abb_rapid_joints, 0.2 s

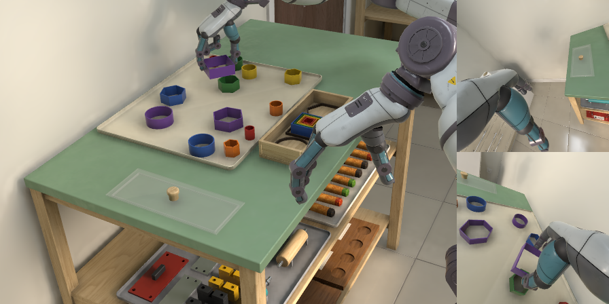R joints 129 56 -80 90 89 -64 2, 867 -304 104, 2 -1 -100, 85 52 1, 47, tips 22 12 154, 21 104 155, 9 55 79. L joints 122 95 -41 135 90 -102 57, 468 442 256, 0 0 -100, -94 -35 0, 119, tips 22 14 152, 30 -130 154, 6 -130 154. Torso joints 268. Base. Camera 435 1254 843, 22 -81 -54, -97 -22 -6
T_ROB_R: MoveAbsJ [129.1,56.2,-80.1,89.7,88.9,-64.4,2.4], vmax, fine, tool0;
T_ROB_R: g_MoveTo 46.6;
T_ROB_R: Set_thumb [21.6,12.1,153.6];
T_ROB_R: Set_index [21.5,103.6,154.7];
T_ROB_R: Set_middle [8.9,54.5,79.2];
T_ROB_L: MoveAbsJ [121.7,94.6,-40.6,135.0,89.5,-102.3,57.3], vmax, fine, tool0;
T_ROB_L: g_MoveTo 119.0;
T_ROB_L: Set_thumb [21.5,13.7,151.9];
T_ROB_L: Set_index [29.9,-129.7,153.6];
T_ROB_L: Set_middle [5.8,-130.2,154.5];
Set_torso [268.3];
Set_base [0.0,0.0,0.0];

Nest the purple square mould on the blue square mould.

T_ROB_R: MoveAbsJ [128.3,58.4,-79.1,96.7,92.3,-64.6,-0.4], vmax, fine, tool0;
T_ROB_R: g_MoveTo 31.6;
T_ROB_R: Set_thumb [22.2,21.8,153.4];
T_ROB_R: Set_index [22.3,93.8,154.6];
T_ROB_R: Set_middle [8.9,55.5,78.5];
T_ROB_L: MoveAbsJ [121.6,94.7,-40.8,135.1,89.4,-102.1,57.4], vmax, fine, tool0;
Set_torso [270.0];
